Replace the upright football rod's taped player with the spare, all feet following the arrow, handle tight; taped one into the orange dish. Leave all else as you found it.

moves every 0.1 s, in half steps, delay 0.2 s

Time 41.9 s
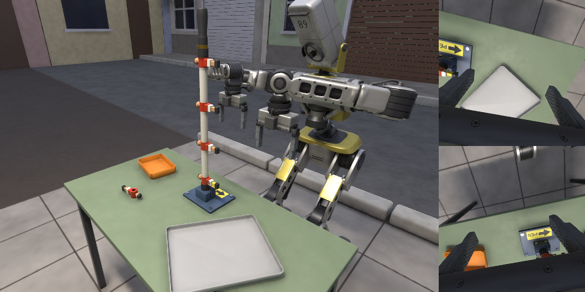C524 R515591510500600500570500429110e495547578 L545587436500600500571500429110e614542415

hold
R500496500 L500496500
R500484500e500484500 L500484500e500484500
R500468500e500466500 L500468500e500468500
R500456500e500458500 L500456500e500458500
R500448500e500456498 L500450500e499454502
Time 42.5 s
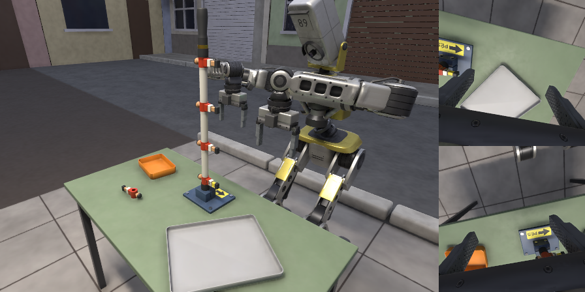C524 R515589510500600500570500429110e495546578 L545584436500600500571500429110e614540415

R500454500e500458498 L500452500e500456502
R500462500e500462500 L500460500e500462500
R500464500e500462500 L500464500e500464500
R500464500e500464500 L500466500e500464500
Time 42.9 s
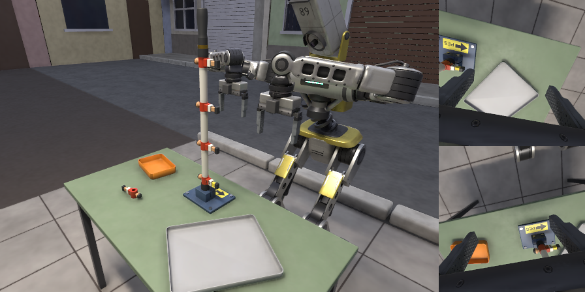C524 R515579510500600500570500429110e495536578 L545575436500600500571500429110e614530415

R500466500e500466500 L500466500e500464500
R500468500e500466500 L500466500e500466500
R500466500e500466500 L500466500e500466500
R500468500e500466500 L500470500e500468498
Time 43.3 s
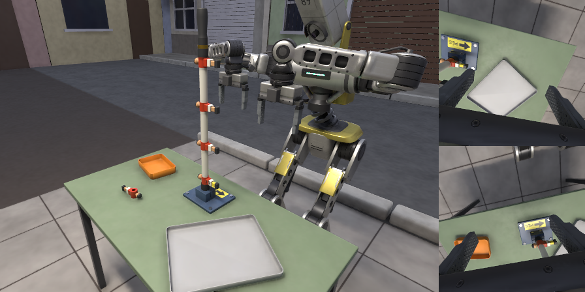C524 R515570510500600500570500429110e495528578 L545566436500600500571500429110e614522415

R500480500e500472502 L500480500e500472498
hold
hold
hold
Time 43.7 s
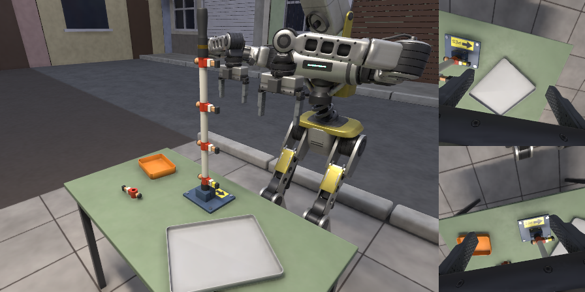C524 R515565510500600500570500429110e495521578 L545561436500600500571500429110e614515415

L500498500
hold
R496506499500504500460 L505492505500502500460
R486518501500510500460 L520474514500508500460
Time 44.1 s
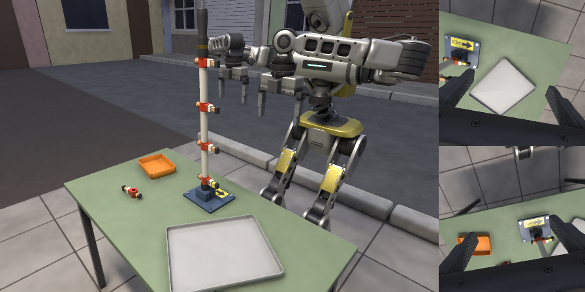C524 R515565510500600500570500429110e495521578 L545561436500600500571500429110e614515415

R476534502500520500460 L535454524500516500460
R463548501500528500480 L548436536500520500487
R457558500500534500500 L558426542500524500500e533454500
R455560501500536500500 L560420543500526500500e538442505
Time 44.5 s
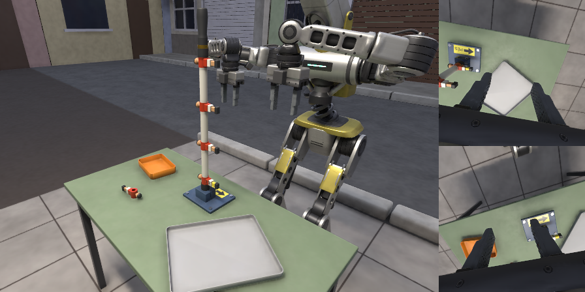C524 R511570510500600500562500422050e495523579 L551554440500600500564500423058e616513414

R455560501500536500500 L562420544500526500500e540438511
R455560501500536500500 L562422544501526498500e539438517
R455560501499536502500 L560420543501526498500e540440521
R455560501499536502500 L560420543500526500500e539444523
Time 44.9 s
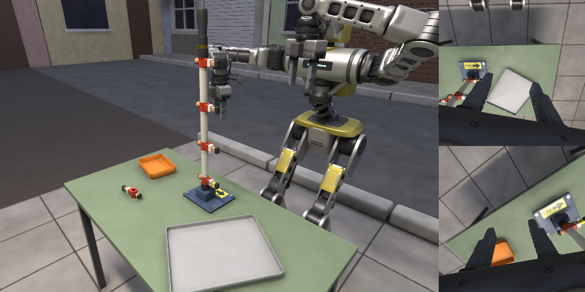C524 R501584510501600500539500408050e495527581 L564536449499600500548500412058e625501415

R455560501500536500500 L560420545500526500500e539446525
R455560501500536500500 L562422544501526498500e540446529
R455560501498536500500 L560422543501524498500e541450533
R455560501498534500500 L560422543500524500500e538454536
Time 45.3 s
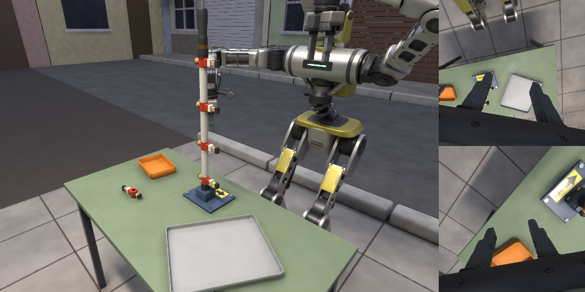C524 R491597510500600500511500401050e495532581 L578519459499600500530500405058e634489420

R454560499500534502500 L553430541500522500500e528464530
R454560499500536502500 L540448529500518500500e515478519
R455560501500536500500 L525468517500512498500e507488511
R455560501500536500500 L510486508
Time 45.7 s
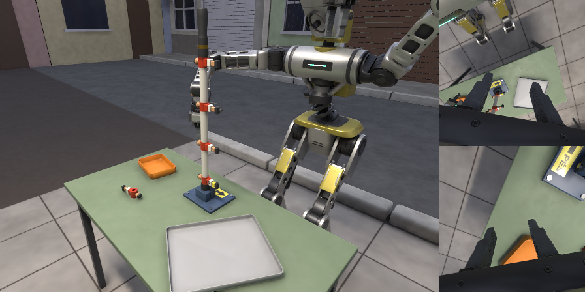C524 R481611510500600500484500401050e494536579 L590503468499600500513500401058e642479428

R455560501498536500500
R455558501499534502500
R461552499500530502500
R471540499500524500500
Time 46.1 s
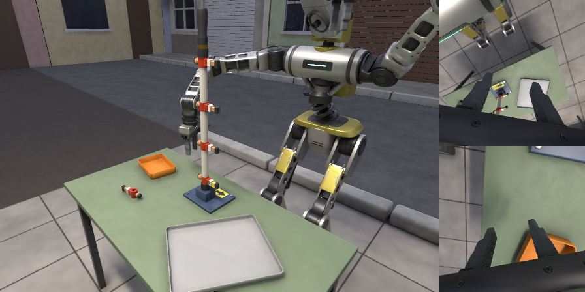C524 R471625511500600500458500409050e494541574 L592500469500600500509500400058e643477429

R482524500498516500500
hold
R498500499
hold
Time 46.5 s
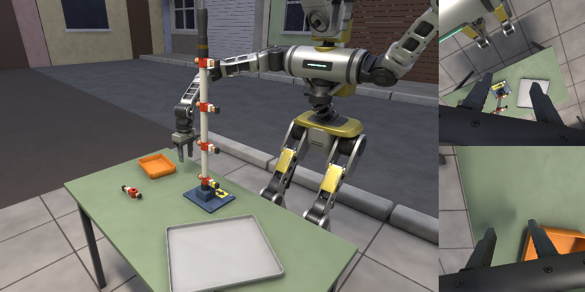C524 R465632511500600500444500417050e494545569 L592500469500600500509500400058e643477429

hold
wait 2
B500500496
B500500488
B500500478
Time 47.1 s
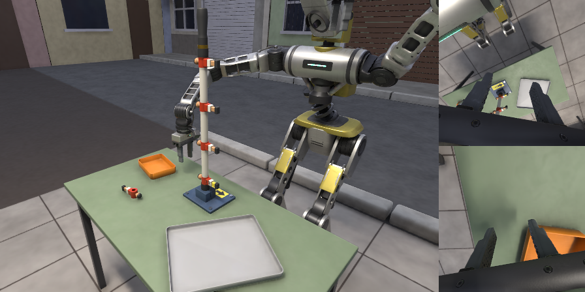C524 R465632510500600499444499417050e494545569 L592500469500600500509500400058e642477429

R500500502 B500500468
B500500459
R499500502 B500500451
B500500444
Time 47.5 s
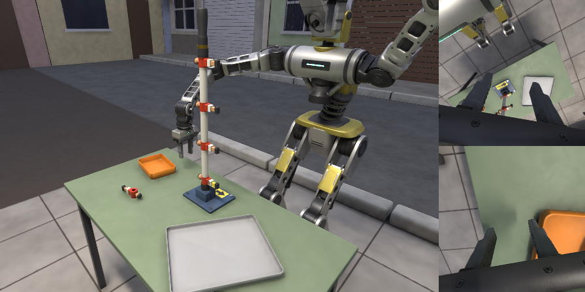C524 R464632522500600500438499422050e497545576 L587500471500600500501500400058e636477428

R500500502 B500500438
B500500433
B500500428
B500500424
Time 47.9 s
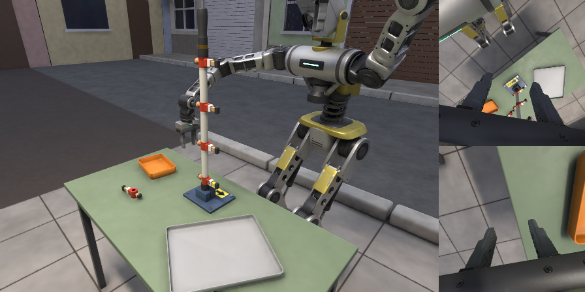C524 R466632549500600500425499434050e506545596 L577500477500600500484500401058e619477425

R500502502 B500500422
B500500421
R500500500 L500500500502502500500 B500500420
B500500421
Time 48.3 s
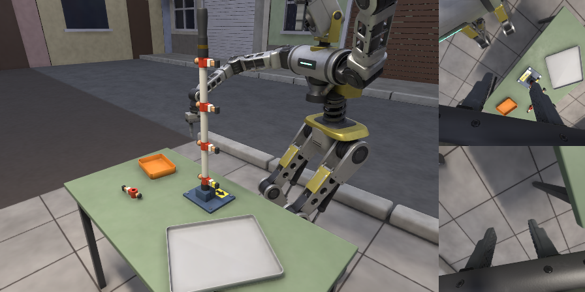C524 R474632584500600500411499454050e525545619 L566500487500600500461500408058e595477427

L500500500500500500500 B500500424
B500500428
B500500432
B500500438
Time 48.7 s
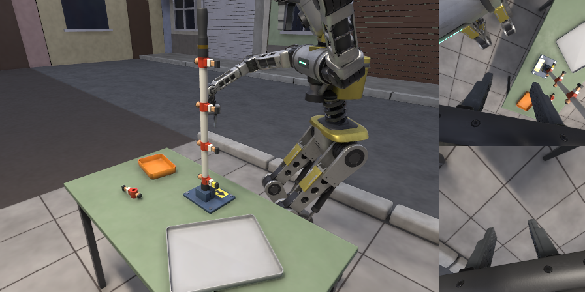C524 R491632616499600500403499476050e549545638 L558500500500600500440500420058e570477435

B500500444
B500500451
B500500459
R498500499 B500500468
